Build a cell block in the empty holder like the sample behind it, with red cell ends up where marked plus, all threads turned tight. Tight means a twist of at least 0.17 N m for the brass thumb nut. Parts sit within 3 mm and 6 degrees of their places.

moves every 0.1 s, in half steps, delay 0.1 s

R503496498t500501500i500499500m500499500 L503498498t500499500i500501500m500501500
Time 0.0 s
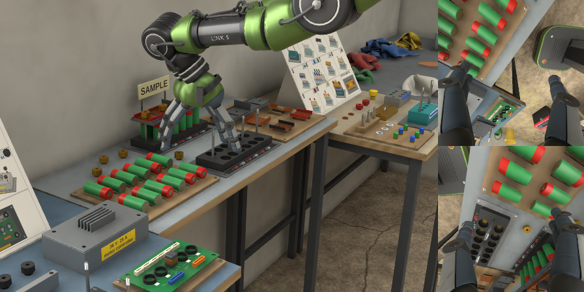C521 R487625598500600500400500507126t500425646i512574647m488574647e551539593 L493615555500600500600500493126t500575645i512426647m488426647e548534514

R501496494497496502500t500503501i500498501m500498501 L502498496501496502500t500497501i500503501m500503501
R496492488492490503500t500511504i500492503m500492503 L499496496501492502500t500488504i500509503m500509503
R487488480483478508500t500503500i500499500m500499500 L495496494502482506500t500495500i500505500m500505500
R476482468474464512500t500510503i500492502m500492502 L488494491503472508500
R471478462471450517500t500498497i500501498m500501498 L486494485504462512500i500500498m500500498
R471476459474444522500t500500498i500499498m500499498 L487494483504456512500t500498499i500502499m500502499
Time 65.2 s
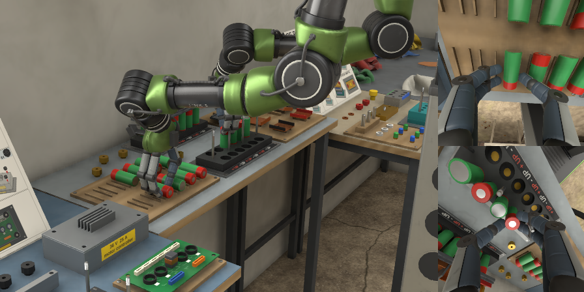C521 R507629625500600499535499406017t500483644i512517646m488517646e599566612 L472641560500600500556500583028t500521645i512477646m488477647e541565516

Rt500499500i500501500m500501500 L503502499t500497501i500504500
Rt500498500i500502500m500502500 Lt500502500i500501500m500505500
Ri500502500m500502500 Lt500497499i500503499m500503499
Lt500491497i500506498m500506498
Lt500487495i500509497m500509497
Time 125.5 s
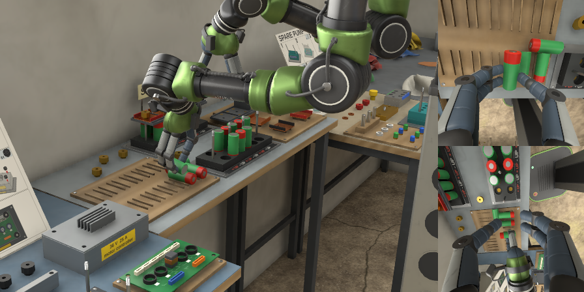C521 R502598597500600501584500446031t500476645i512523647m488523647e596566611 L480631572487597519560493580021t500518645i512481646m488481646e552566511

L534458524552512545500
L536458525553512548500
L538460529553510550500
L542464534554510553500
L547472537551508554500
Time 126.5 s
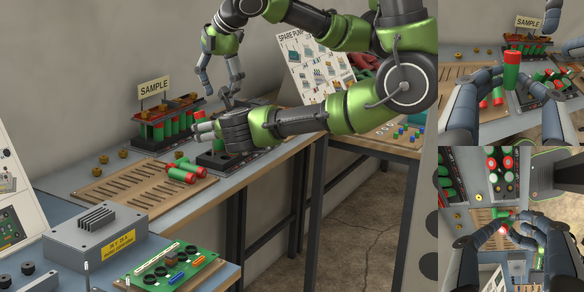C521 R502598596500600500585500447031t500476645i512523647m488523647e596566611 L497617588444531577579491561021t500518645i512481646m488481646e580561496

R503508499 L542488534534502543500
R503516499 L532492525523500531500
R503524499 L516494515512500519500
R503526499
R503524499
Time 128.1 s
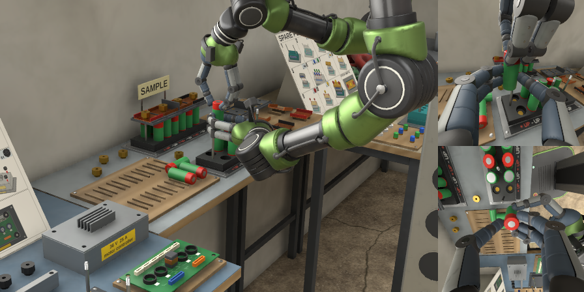C521 R502604596500600500585500447020t500480645i512517647m488518647e597566612 L504615594440501580580501560021t500518645i512481646m488481646e573562492

Rt500502499i500498499m500497498
Rt500508497i500495497m500493497
Rt500513496i500493497m500490497
Rt500510497i500494498m500493498
Rm500493498
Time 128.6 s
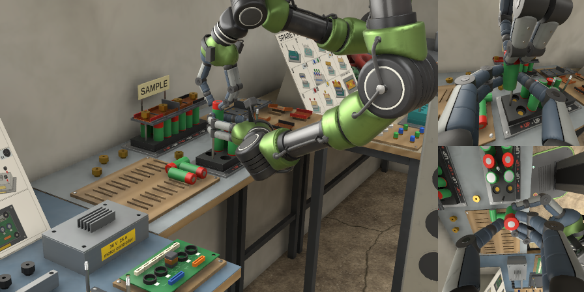C521 R502604596500600500585500447018t500481645i512516646m488516647e597566612 L504615594440501580580501560021t500518645i512481646m488481646e573562492

Rm500492498
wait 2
Lt500492497i500508498m500508498
Lt500497499i500503499m500503499
Lt500501500i500499500m500499500
Lt500502500i500498500m500498500
Lt500503500i500497500m500497500
Lt500503500i500496500m500496500
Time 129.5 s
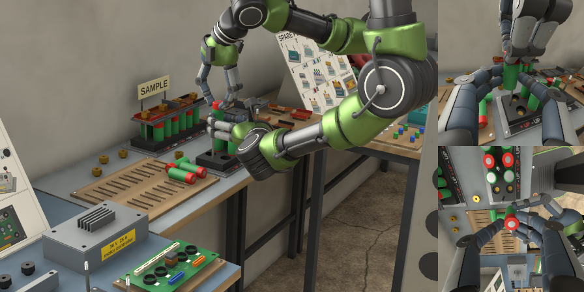C521 R502604596500600500585500447018t500481645i512516647m488516647e597566612 L504615594440500580580501560024t500520645i512479646m488479646e573562493

Li500497500m500497500
Lt500503500
L503498499t500503500i500499500m500499500
L508498491
R502498501500498500500 L515500481
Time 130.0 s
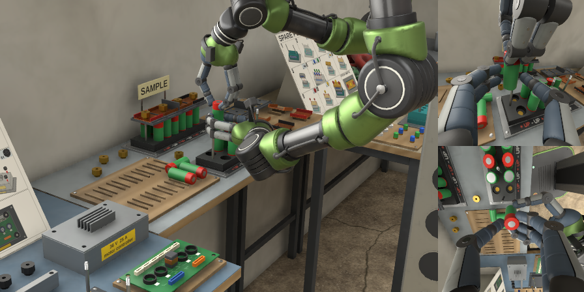C521 R502604596500600500585500447018t500481645i512516647m488516647e597566612 L504615594440500580580501560032t500525645i512476646m488476646e573562492

R498496511 L521502466497500493500
R495494527501496503500 L520504458491500485500
R487492554501492503500 L501508461478500472500
R482496574502490501500 L483510468469500459500
R480510573502490501500 L466512476460500451500
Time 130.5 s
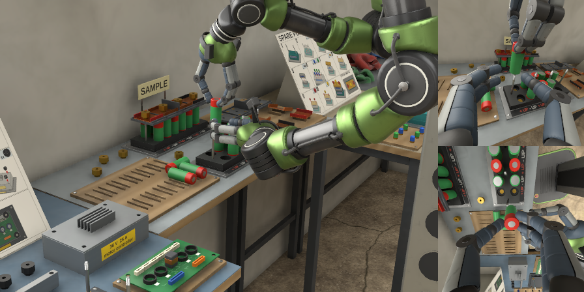C521 R500603602499600501587501450018t500481645i512516647m488516647e598566612 L506616587441512580580496559033t500526645i512476646m488475646e580560490

R485528557500492500500i500493497m500491497 L456514479458498447500t500501500
R491546532t500510496i500492497m500490496 L452514482453496447500t500497500i500503500m500503500
R498556515t500511496i500491497m500489496 L452514482453494447500t500499500i500501500m500501500
R501564503t500512496i500491497 L456514484450492447500t500496499i500503499m500503499
R503566499 L459518483449492449500t500500501i500499500m500499500
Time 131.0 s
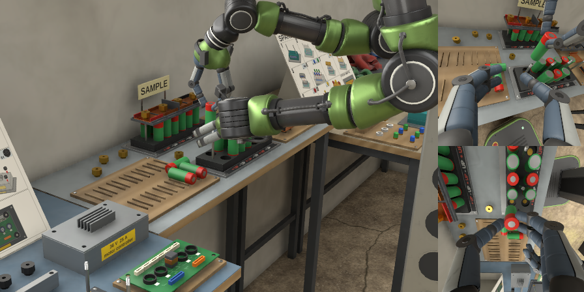C521 R497610611500600500589500454017t500482645i512515646m488516647e598566612 L498619584452552570577487562030t500524645i512477646m488477646e582560496

R501556498 L461520487448490451500i500499500m500499500
R503540499 L461522487447488452500
R501522498 L463524491445488453500
L466524490443486455500i500500501m500500501
L468524491442484456500
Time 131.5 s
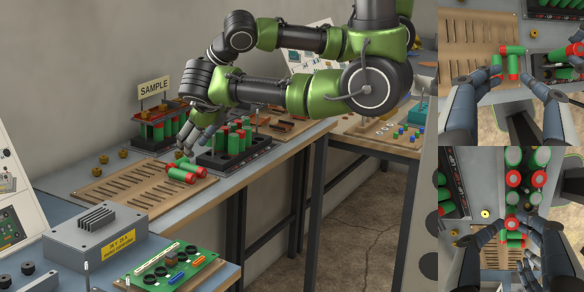C521 R497621611500600501589501454017t500482645i512515646m488516647e599566612 L489625580476589538566487574031t500524646i512477646m488476646e567565503

L472526492445484460500i500501500m500501500
L478528493453486466500
L487532494464490475500
L493530496479494484500
L499526497
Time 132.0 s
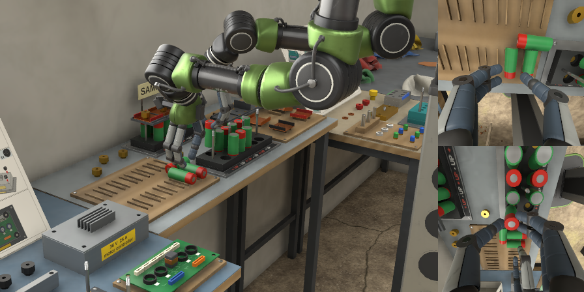C521 R497621611500600500589501454017t500482645i512515646m488516647e599566612 L484632578498600503557498582030t500524646i512477646m488477646e548566514

R503498499 L502516497497498498500
hold
hold
L502500501
hold
hold
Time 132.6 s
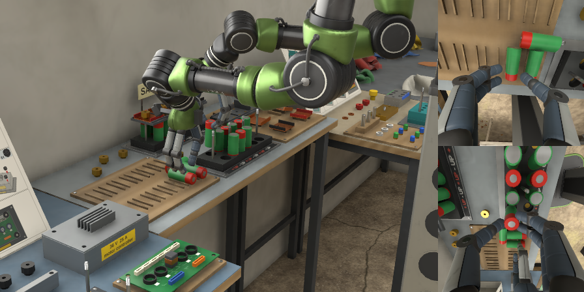C521 R498621611499600501589501454017t500482645i512515646m488516647e599566612 L484635577500600501556499583030t500524646i512477646m488477646e546566516

hold
R503500499
R503504499
R504512500499500497500
R504516500498500496500
R502516501
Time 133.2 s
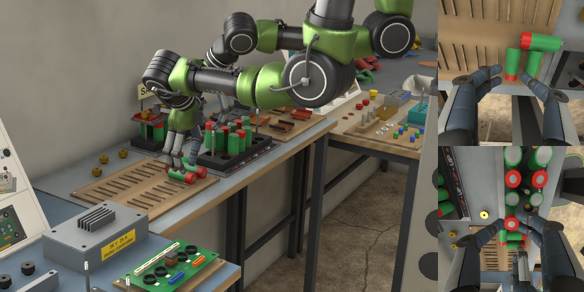C521 R498622611500600500589500454017t500482645i512515646m488516647e599566612 L484635577500600501556499583030t500524646i512477646m488477646e546566516

R500514500
hold
R503504499
hold
hold
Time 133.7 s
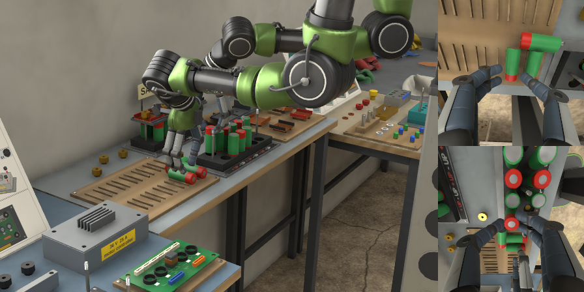C521 R498625611501600499589499454017t500482645i512515646m488516647e599566612 L484635577500600501556499583030t500524646i512477646m488477646e546566516

L502500501
R501500498 L501504503
R502504497 L501508503499500502500
R501508498 L501510503
R503510499 L500510500
R503510499 L501512498
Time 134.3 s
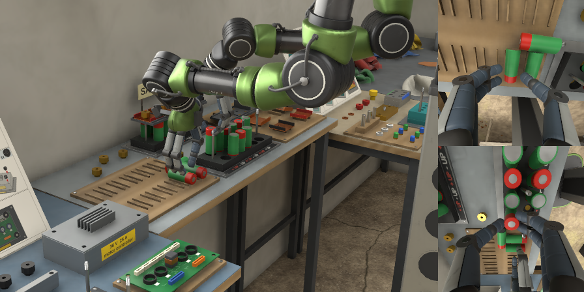C521 R498625611501600499589499454017t500482645i512515646m488516647e599566612 L484636578500600500556500583030t500524646i512477646m488477646e545566516

R503510499 L503512499
R503512499 L503514499
R501512498 L503512499
R501512498 L501512498
R501508498 L501512498
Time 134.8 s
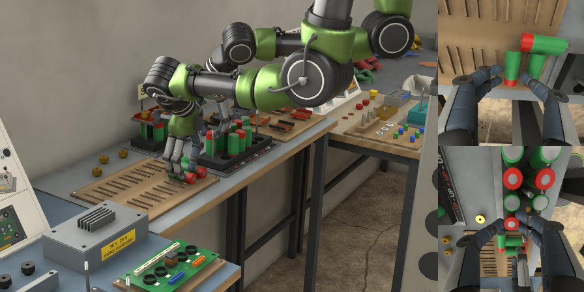C521 R498628611501600499589499454017t500482645i512515646m488516647e599566612 L484639578499600500556500583030t500524646i512477646m488477646e545566516

L503514499
L503510499t500501500
Lt500502500
L502504501t500503500
Lt500504500
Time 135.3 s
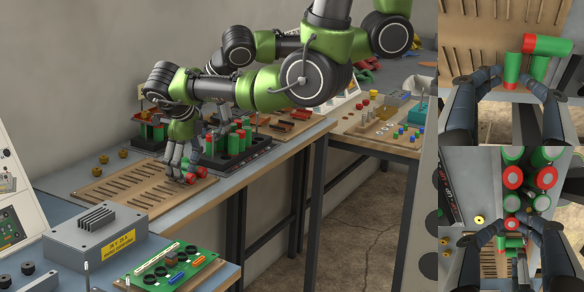C521 R498629611501600499589499454017t500482645i512515646m488516647e599566612 L484641578500600500556500583027t500521645i512477646m488477646e544566517

R502500501t500506498i500495498m500494498 Lt500497501i500505500m500505500
Rt500501500i500499500m500499500
Rt500498500i500502500m500502500
Rt500497500i500503500m500503500 Lt500499500i500501500m500501500
Rt500497500i500503500m500503500 Lt500495497i500505498m500505498
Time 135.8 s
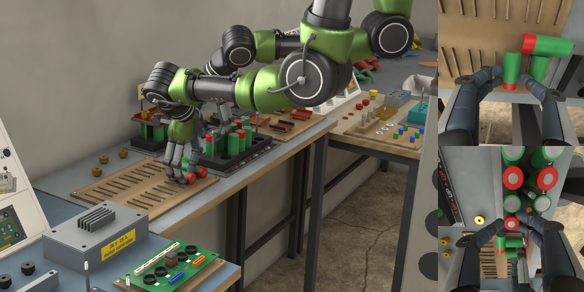C521 R498629611501600499589499454020t500480645i512516647m488517647e599566612 L484641578500600500556500583023t500520646i512480647m488480647e544566517

Lt500490496i500509497m500509497
Rt500499500i500503500m500503500 Lt500488495i500510496m500510496
R503498499 Li500510497
Lm500509497
hold
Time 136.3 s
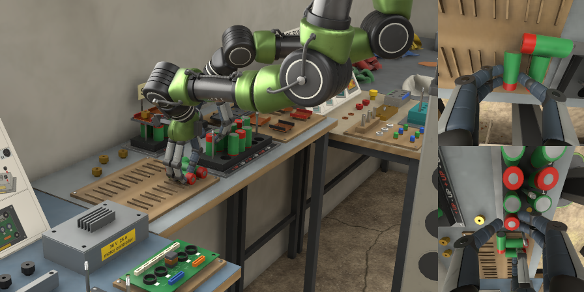C521 R498629611501600499589499454026t500478645i512520647m488521647e599566612 L484642578500600500556500583021t500519644i512481646m488481646e544566517

hold
R501492498 L503490499
R501482498 L503476499
R501460498 L504458500507502504500
R503440499500504500500t500499500i500501500 L505446503517506511500
R505420496500514500500 L511446505531508522500
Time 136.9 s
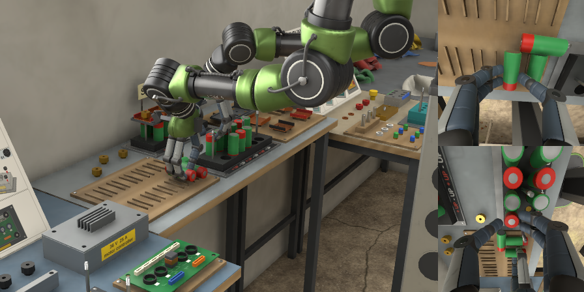C521 R498627611501600500589499454027t500478645i512521647m488522647e599566612 L484639578499600501556500583021t500518644i512481646m488481646e545566516

R505410492500528500500m500501499 L514450509542512531500
R505408484502544501500t500499500i500501500 L521456508550514537500
R506410480502558501500i500501500 L524458511554514541500
R509422470502566501500i500501500m500501500 L527460510555512544500
R512432463500568500500 L529460514555510547500
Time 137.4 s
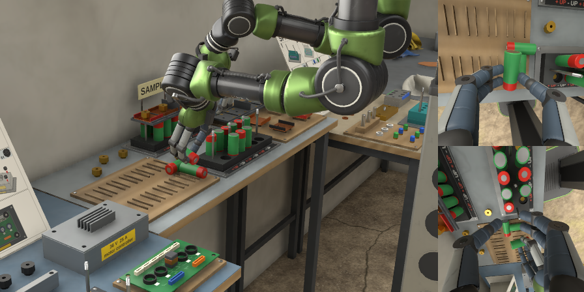C521 R499609609500600500576499436029t500476645i512522647m488522646e596566611 L486628580480593530564489576021t500518644i512481646m488481646e560566507

R517448451500566500500 L530462517553510550500
R519462444500562500500 L533464519554510553500
R518476450500550500500 L537470521552508552500
R513486461501536498500 L540478523551508554500
R509492478 L544482528548506554500
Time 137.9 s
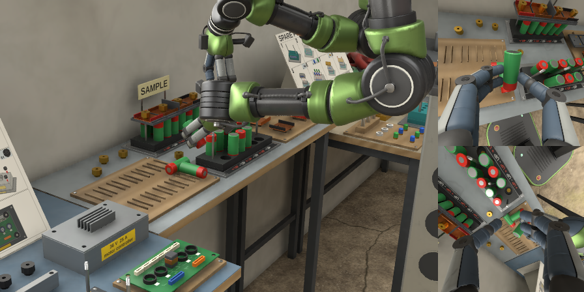C521 R501599599499600500540500408030t500476645i512523647m488523646e588566609 L492620585455562564574486566021t500518644i512481646m488481646e576562498

R505496489 L547486530547506556500
R504498498500502500500 L546486532546504555500
R502500501 L545486531542502553500
R502508501 L536488525534500543500
R502518501 L527490517523500531500
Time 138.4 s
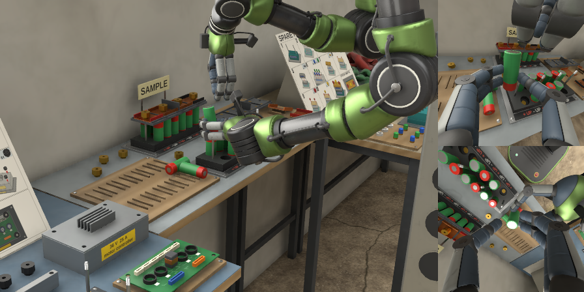C521 R502598596500600500532500405030t500476645i512523647m488523646e586565608 L501616592442517580580495559021t500518644i512481646m488481646e577561493

R503524499 L514494509513500517500
R503526499 L508496503
R503524499
R503518499
R503510499
